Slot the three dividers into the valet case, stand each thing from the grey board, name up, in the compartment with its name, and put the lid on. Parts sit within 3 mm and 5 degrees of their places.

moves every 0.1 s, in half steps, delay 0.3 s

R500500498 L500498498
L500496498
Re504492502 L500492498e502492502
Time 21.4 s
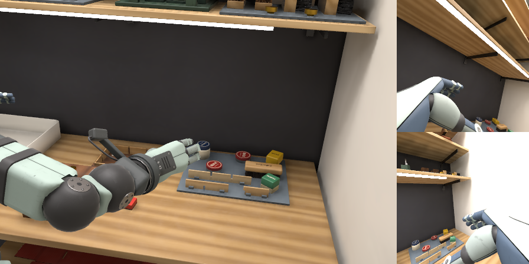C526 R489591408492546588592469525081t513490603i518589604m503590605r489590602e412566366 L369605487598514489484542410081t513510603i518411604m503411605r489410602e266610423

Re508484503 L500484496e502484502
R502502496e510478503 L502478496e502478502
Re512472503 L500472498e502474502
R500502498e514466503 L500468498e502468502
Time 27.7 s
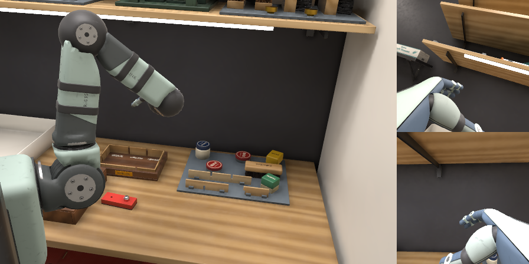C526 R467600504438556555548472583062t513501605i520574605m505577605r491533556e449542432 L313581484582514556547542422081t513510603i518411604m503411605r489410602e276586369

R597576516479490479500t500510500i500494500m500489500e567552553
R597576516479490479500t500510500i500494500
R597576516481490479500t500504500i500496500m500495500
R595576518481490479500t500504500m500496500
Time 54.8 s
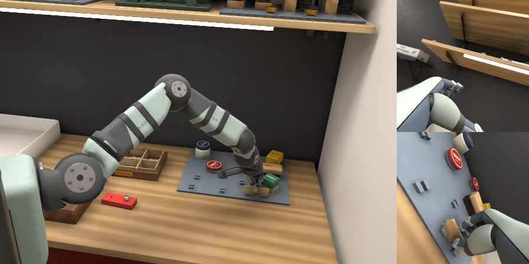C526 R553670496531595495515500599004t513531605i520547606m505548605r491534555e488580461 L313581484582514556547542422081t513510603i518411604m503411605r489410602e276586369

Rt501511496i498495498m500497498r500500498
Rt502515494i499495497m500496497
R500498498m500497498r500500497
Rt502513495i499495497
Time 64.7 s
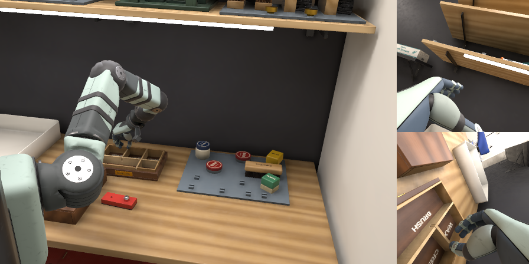C526 R440660545504595531404496527016t513525604i520554605m505553605r491534555e446578479 L313581484582514556547542422081t513510603i518411604m503411605r489410602e276586368

hold
hold
hold
B495494503
B486483509
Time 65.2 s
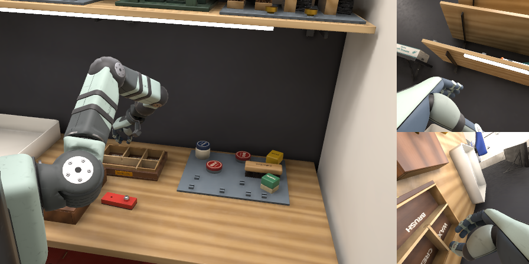C526 R440656545505595530404496528016t513525604i520554605m505553605r491534555e446575478 L313581484582514556547541422081t513510603i518411604m503411605r489410602e276586368

B480475513
B481476512
B488485507
hold
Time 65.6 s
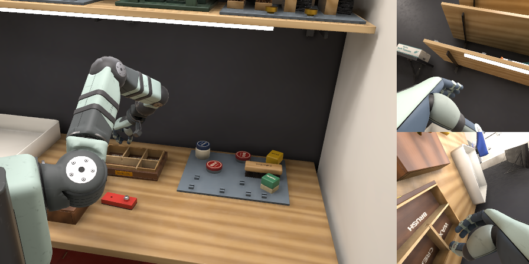C526 R442656545505595530403496526016t513525604i520554605m505553605r491534555e448575477 L315582481581513557548541423081t513510603i518411604m503411605r489410602e280586366

B500500500
B500500500
B498499501
B497498502
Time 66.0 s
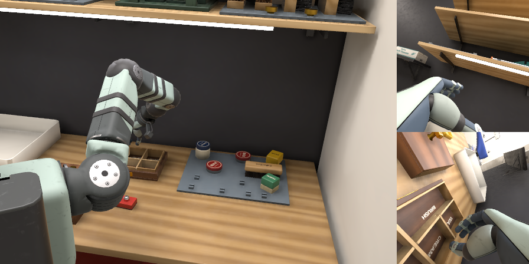C526 R448657543503595531403495524016t513525604i520554605m505553605r491534555e455576476 L323581478580514559549542424081t513510603i518411604m503411605r489410602e289586361

B497496502
B496495502
B496495502
B496495503
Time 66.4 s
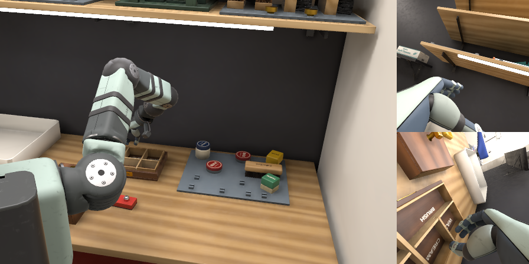C526 R448656543503595531403496524016t513525604i520554605m505553605r491534555e455575476 L323580477579514559550542424081t513510603i518411604m503411605r489410602e290586360

B495494503
B494494503
B494493503
B494493504
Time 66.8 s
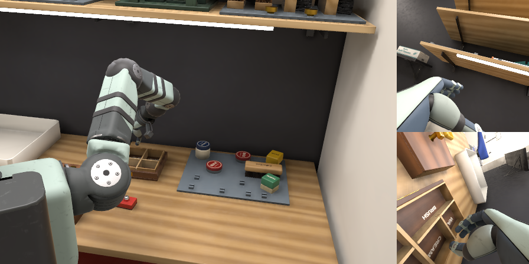C526 R449656543503595531403496523016t513525604i520554605m505553605r491534555e457575476 L324581476579514560550541424081t513510603i518411604m503411605r489410602e292586359

B494492504
B494492504
B494492504
B493492504
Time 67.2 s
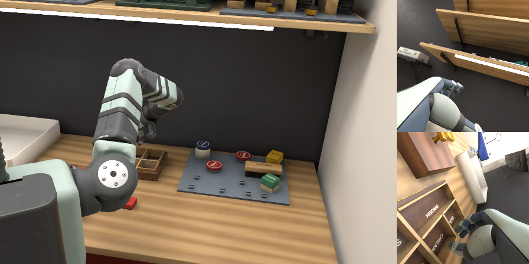C526 R451656542503595531403496522016t513525604i520554605m505553605r491534555e460575475 L327581474578514561551542425081t513510603i518411604m503411605r489410602e296586356

B493492504
B493492504
B493492504
B493492505
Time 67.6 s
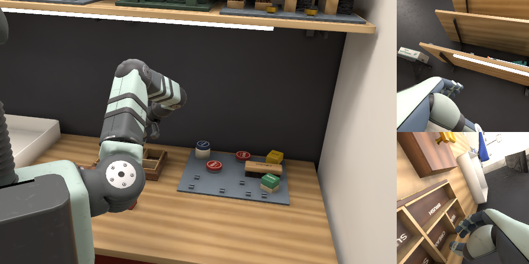C526 R453656542502595531402496521016t513525604i520554605m505553605r491534555e463575475 L330581472578514562552541425081t513510603i518411604m503411605r489410602e301586354

B494492505
B494492504
B494493503
B494493503
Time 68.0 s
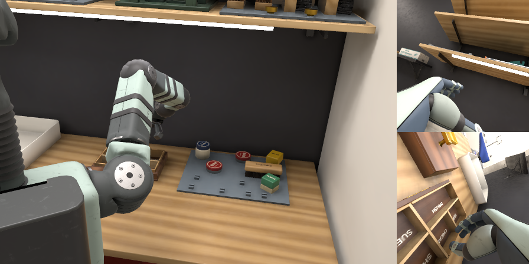C526 R456656541502595531402496519016t513525604i520554605m505553605r491534555e466575474 L333581470577514563553542426081t513510603i518411604m503411605r489410602e306586351

B494493503
B495494504
B496495503
B496495503
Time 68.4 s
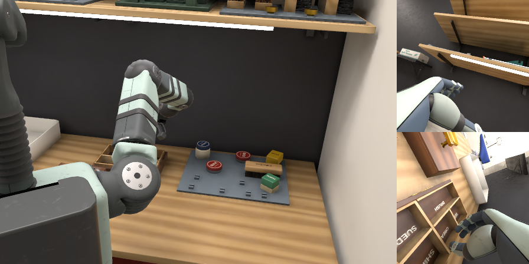C526 R458656541502595531402496518016t513525604i520554605m505553605r491534555e469575474 L336581468576514563554541427081t513510603i518411604m503411605r489410602e310586350

B496495502
B497496502
B497497502
B498497501
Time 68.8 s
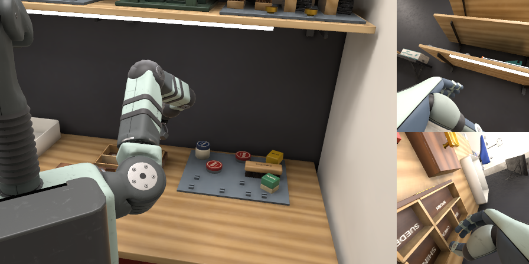C526 R459656540501595531402496517016t513525604i520554605m505553605r491534555e471575474 L338581467575514564554541427081t513510603i518411604m503411605r489410602e314586348

B498498501
hold
hold
hold
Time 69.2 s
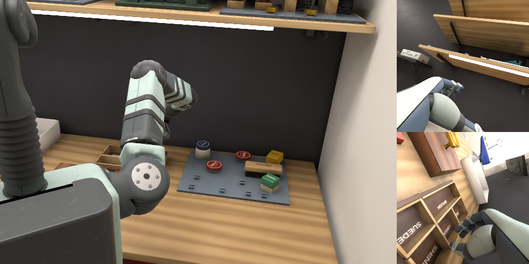C526 R460656540501595531402496517016t513525604i520554605m505553605r491534555e473575474 L340581466575514564555542427081t513510603i518411604m503411605r489410602e316586347

hold
hold
hold
hold
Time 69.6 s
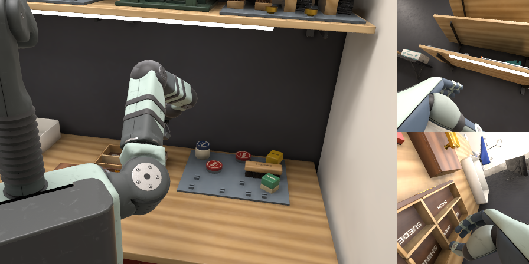C526 R460656540501595531402496517016t513525604i520554605m505553605r491534555e473575474 L340581466575514565555541427081t513510603i518411604m503411605r489410602e316586346

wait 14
Rt500499501i500501501m500499500
Rt499492502i499510502m499494496
Rt500479502i498523502m499484480
Rt500470499i496530499m499485468
Rt500472497i494525496m501492467
Rm501499479
Rt500492498m501500489
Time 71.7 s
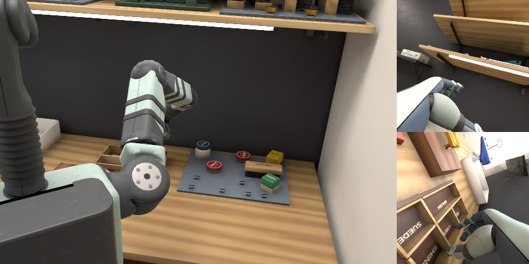C526 R460656540501595531402496517031t512512607i519570608m504541592r491534555e473575474 L340581466575514565555542427081t513510603i518411604m503411605r489410602e316586346

hold
hold
R500484498
R506470496500502500500t500501500i499498500
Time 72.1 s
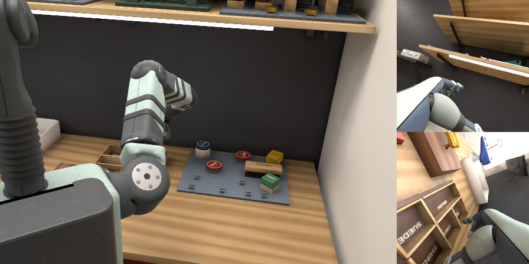C526 R460656540501595531402496517059t512490603i513585605m505537564r491534555e473575474 L340581466575514565555542427081t513510603i518411604m503411605r489410602e316586346

R533468486500510500500t500504501i499495500
R564472476502518500500t500508501i499492500
R592480468502518500500t500508501i500494499
R609490463500514498500t500506500
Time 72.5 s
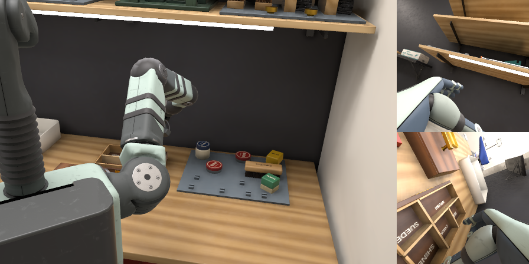C526 R462653540502595531402496518057t512491603i513583606m505537563r491534555e473574473 L340581466575514565555541427081t513510603i518411604m503411605r489410602e316586346

R615496462500512498500t500505500i500501499
R615498462500514500500t500505500i501500500
R615498462500516500500t500503500i500497500
R613498461500516498500t500506500i500492500m500500498r500500499e570494477
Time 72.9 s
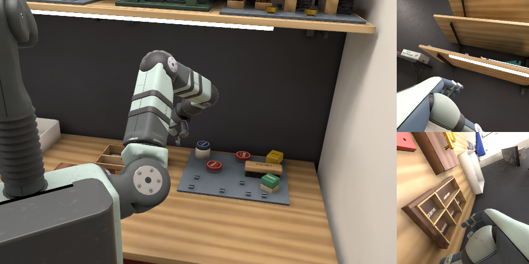C526 R482649533506595531405496531044t513499604i512575605m505537563r491534555e480568468 L340581465575514564555542427081t513510603i518411604m503411605r489410602e316586346

R613500461500516498500t500502500i499500500m500500499r500500501e572496475
R615500460500516498500i500503500
R615500462500516498500t500499500i500504500m500500501r500500501
R613498463498516498500
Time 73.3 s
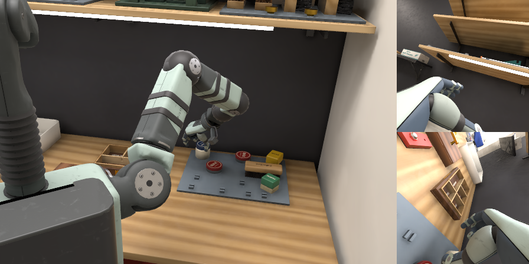C526 R507649524510595531409496542037t513505604i513571605m505537562r491534555e494566464 L340581466575514564555542427081t513510603i518411604m503411605r489410602e316586347

R613498463498516498500
R613500461498516500500
R613504461498516500500
R611510463500516498500
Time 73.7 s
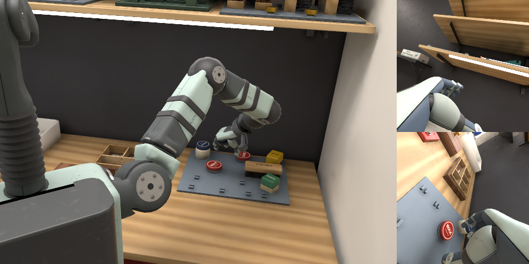C526 R533649516515595528415498552039t512504605i512574605m505537562r491534556e509568459 L340581466575514564555542427081t513510603i518411604m503411605r489410602e316586347

R596520466500516498500
R576530473498516498500
R545532485498514498500
R518526493500510498500
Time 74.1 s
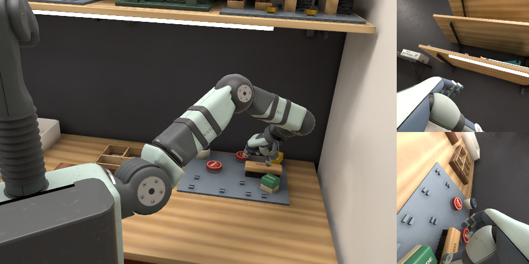C526 R557651508518595526422498562039t512504604i512574605m505537562r491534556e524576452 L340581466575514564555542427081t513510603i518411604m503411605r489410602e316586347

R504514496
R498504498500502500500
hold
hold
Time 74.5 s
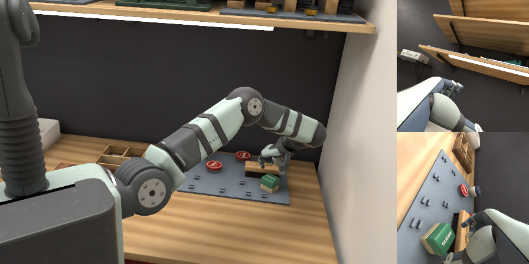C526 R566658505521595523428500569039t512504604i512574605m505537562r491534556e530582450 L340581466575514565555542427081t513510603i518411604m503411605r489410602e316586347

R500508498
R500520498t500502500i500499500
R500526498t500505500i500495500e499520512
R500524498e497520514
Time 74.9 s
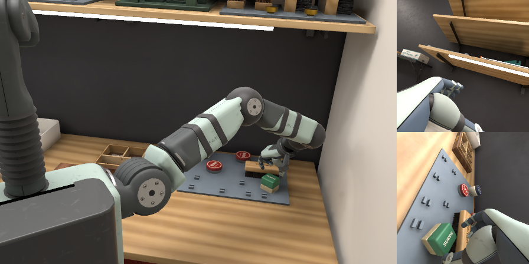C526 R566658505521595522428500569039t512504604i512574605m505537562r491534556e530583450 L340581466575514565555542427081t513510603i518411604m503411605r489410602e316586347

R498512498t500504500i500495500
R498502496t500504500i500495500
Ri500495500
Rt500504500i500495500
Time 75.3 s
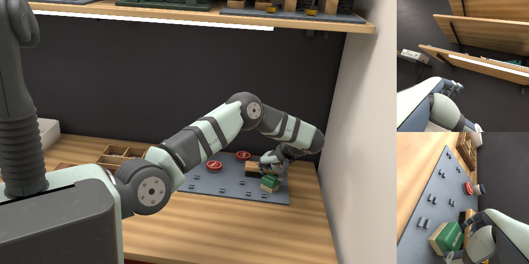C526 R566664505521595522428500569033t512508604i512570605m505537562r491534556e531586452 L340581466575514565555541427081t513510603i518411604m503411605r489410602e316586347

Rt500502500i500497500
Rt501507499i501494499m500500498r500500498
Rt501511499i501489499m500500497
Rt501511499r500500497
R500494498t500513498i501488498m500500497
R500482498i501488498m500500497r500500498
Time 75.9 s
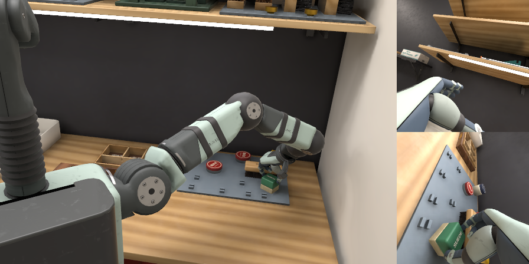C526 R566664505521595522428500569028t513511604i513566605m505537561r491534555e531587452 L340581466575514565555542427081t513510603i518411604m503411605r489410602e316586347

R496464500r500500498
R478440503500490500500t501512499m500500497r500500498
R454424505500480500500
R419436511500478500500m500500498r500500498
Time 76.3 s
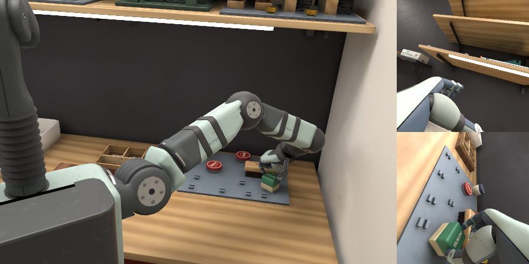C526 R566661505521595522428500569027t512511604i512566605m505537558r491534552e531586452 L340581466575514564555542427081t513510603i518411604m503411605r489410602e316586347

R391458517500480500500m500500498r500501498e429434519
R374478522500480500500e418440523
R370490519500480500500e416456526
R372496520500482500500m500501499r500501498e418464523
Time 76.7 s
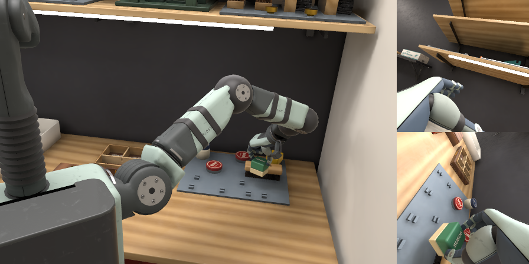C526 R553648508518595525419500559028t513511604i512566605m506537555r491534550e524577453 L340581466575514565555542427081t513510603i518411604m503411605r489410602e316586347

R372498520500482500500e427466509
R372496520502480502500
R372496520500480502500
R372498522500480500500
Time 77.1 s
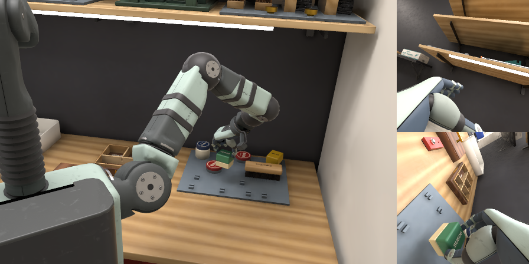C526 R524647513515595527412500547028t513511604i512566605m506537553r491535548e505565458 L340581466575514565555541427081t513510603i518411604m503411605r489410602e316586347

R372498522500482500500
R372500522500484500500
R376502520500484500500
R387510519502484502500
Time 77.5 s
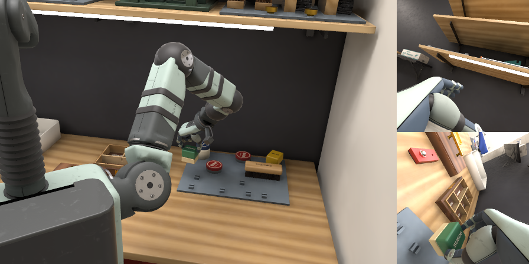C526 R496647518511595529406500533028t513511604i512566605m505538553r491535547e489561461 L340581466575514565555542427081t513510603i518411604m503411605r489410602e316586347

R403516516502484502500
R439522510500484500500
R474524504500488500500
R494518500500494502500
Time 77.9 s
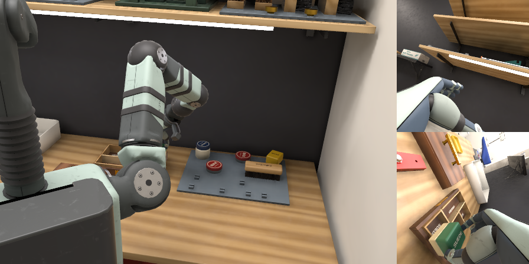C526 R470649523507595531402500522028t513511604i512566605m505538553r491535547e474561462 L340581466575514565555541427081t513510603i518411604m503411605r489410602e316586347

R500508498
hold
hold
hold
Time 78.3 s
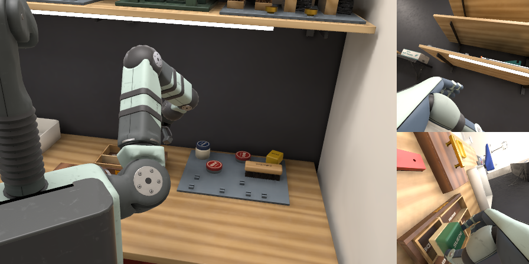C526 R463653525505595531401500515028t513511604i512566605m505538553r491535547e470564465 L340581466575514565555542427081t513510603i518411604m503411605r489410602e316586346

hold
R502508498500498500500
R502518498
R502530498
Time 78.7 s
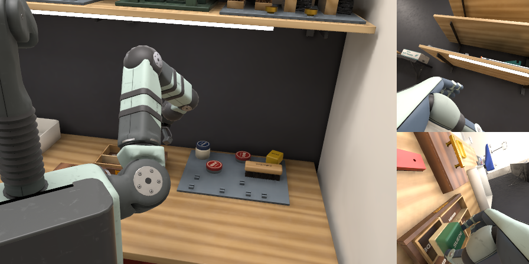C526 R463653525504595531401500515028t513511604i512566605m505538553r491535547e471565466 L340581466575514565555542427081t513510603i518411604m503411605r489410602e316586346

R502538498t500513498r500501500
R502534498
R502524498
R500510498
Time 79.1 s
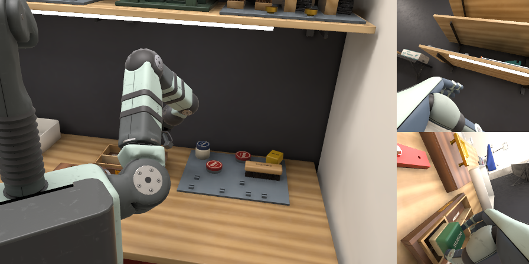C526 R463659525504595531401500514028t513511604i512566605m505538553r491535547e471567468 L340581466575514565555542427081t513510603i518411604m503411605r489410602e316586347

R500502498
R500498498
hold
hold
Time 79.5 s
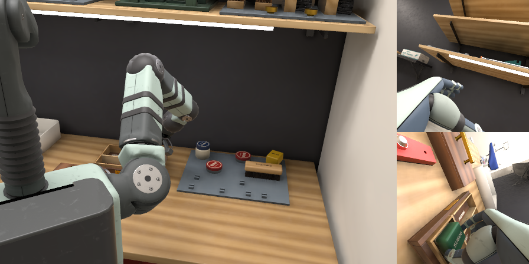C526 R463663525504595531401500514028t512511604i512566605m505538553r491536547e471570470 L340581466575514565555542427081t513510603i518411604m503411605r489410602e316586347

R502502498
R502506498500498500500t500509499i501491499
Rt500503500i500497500
R500498498t500499500i500501500
hold
Ri500501500
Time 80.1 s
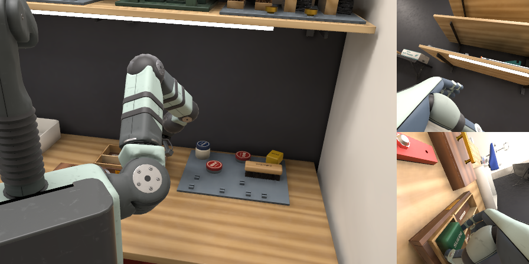C526 R464664525504595531401500513028t512511604i512566605m505538553r491536547e471571470 L340581466575514565555542427081t513510603i518411604m503411605r489410602e316586346

Rt500499500i500501500
Rt500497500i500503500
Rt500496500i500503500
Rt500497500i500503500m500500501r500500501
R502492498t500499500m500499504r500499504
R502476498500502500500t500501500m500498506r500499504
R512460497500514504500i500501500m500499506r500499504
R534450498501536510500m500500505r500499504
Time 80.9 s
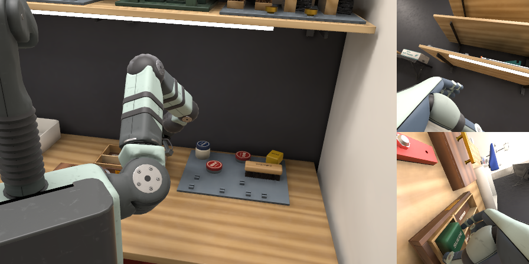C526 R463664525504595531401500513035t512506604i512571605m505538553r491536547e471571470 L340581466575514565555542427081t513510603i518411604m503411605r489410602e316586347

R564450498501552512500r500499504
R598462499501554514500m500500502r500499503
R622478500503548512500
R632492501503546512500
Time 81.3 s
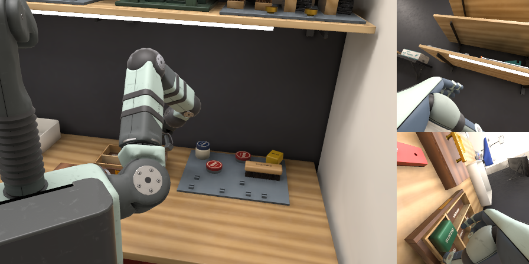C526 R467657525505595530403497526035t512507604i512572605m505536560r491535552e473565466 L340581466575514564555541427081t513510603i518411604m503411605r489410602e316586346

R632498501505546510500
R630500499507548511500e562510496
R628498499501548512500
R626498500487548517500
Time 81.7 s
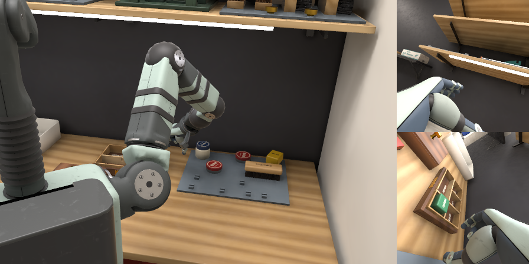C526 R491651524507595530421487560035t512507604i512572605m505536562r492534555e486561462 L340581465575514564555542427081t513510603i518411604m503411605r489410602e316586347

R628498503476548522500
R630498503474546526500
R630500503478544527500e579550491
R628504501482542527500e580568495
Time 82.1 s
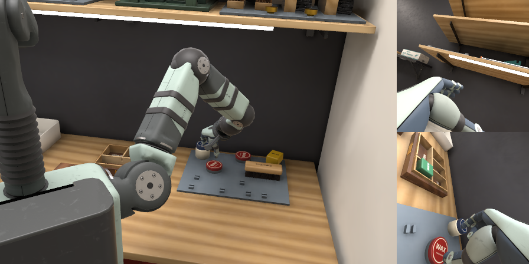C526 R520651524507597525449481584035t512507604i512572605m505536562r492534555e500564460 L340581466575514565555542427081t513510603i518411604m503411605r489410602e316586347

R618508500484540529500e581584493
R600516501486544533500e579592487
R574522499490542531500e563588484
R540522499494532524500e537562490
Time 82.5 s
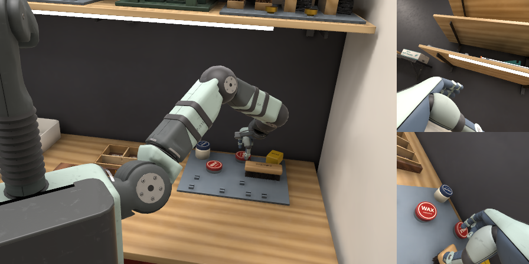C526 R548652524491599508483490598035t512507604i512572605m505536562r492534555e518575458 L340581466575514564555542427081t513510603i518411604m503411605r489410602e316586347

R514516499497520514500e514530497
R502504498500510506500e504512502
R500500498
hold
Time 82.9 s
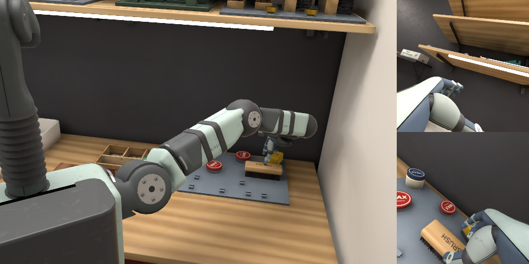C526 R564657524470595505513499599035t512507604i512572605m505536562r492534555e531593455 L341581466575514564555542427081t513510603i518411604m503411605r489410602e316586347

R500498498
R500502498
R498512498
R498522498t500503500i500498500
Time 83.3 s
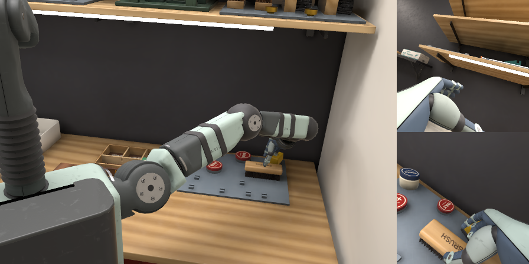C526 R564658524468595506517500599035t512507604i512572605m505536562r492534555e532595455 L340581466575514565555541427081t513510603i518411604m503411605r489410602e316586347

R500526498t500505500i500496500
R500522496
R500510496t500505500i500495500
Rt500504500i500495500
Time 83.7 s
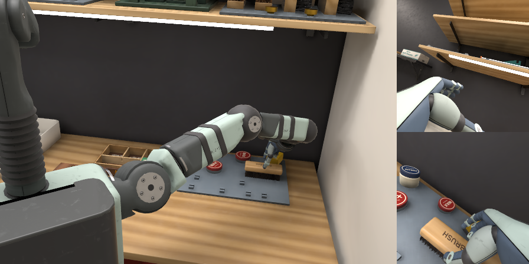C526 R564661524468595506517500599034t512507604i512572605m505536562r492534555e532596455 L340581466575514565555542427081t513510603i518411604m503411605r489410602e316586347

Rt500504500i500495500
Rt500499500i500498500
Rt501504500i501495500
Rt501509499i502490499m500500498r500500498
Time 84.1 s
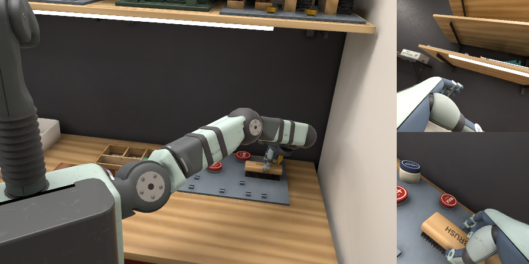C526 R564664524468595506517499599026t512513604i512566605m505536562r492534555e532598455 L340581466575514564555542427081t513510603i518411604m503411605r489410602e316586347

Rt501514498i502487498m500500497
Rr500500497
Rt501515497i501486497m500500497
Rm500500497r500500498
R498496498r500500498
Rt501514498m500500497r500500498
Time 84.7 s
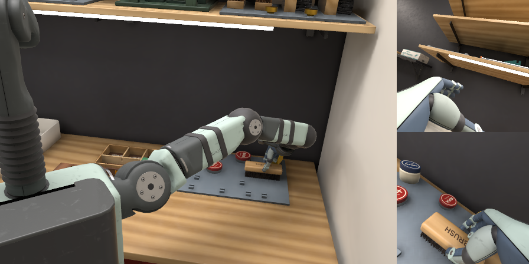C526 R564664524468595506517499599023t513514604i513564606m505536559r492534553e532598455 L340581466575514565555542427081t513510603i518411604m503411605r489410602e316586347

R498496498
Rm500500498r500501498
hold
Rm500501498r500501498
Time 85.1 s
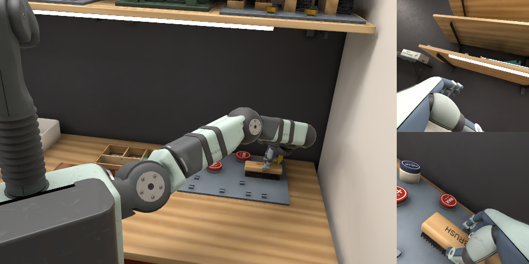C526 R564664524468595506517499599023t513514604i512563605m506536556r492534550e532597455 L340581466575514565555542427081t513510603i518411604m503411605r489410602e316586347

R498484498
R498468498
R492442497r500501499
R482420499
R448420499
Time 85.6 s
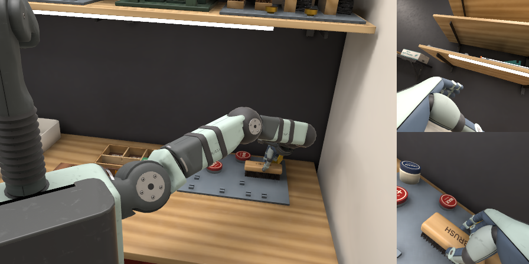C526 R564663525468595506517499599024t513514605i512563605m506537553r491535548e532597455 L340581466575514565555542427081t513510603i518411604m503411605r489410602e316586347

R408438500500498500500
R382460500
R372480501
R372492499
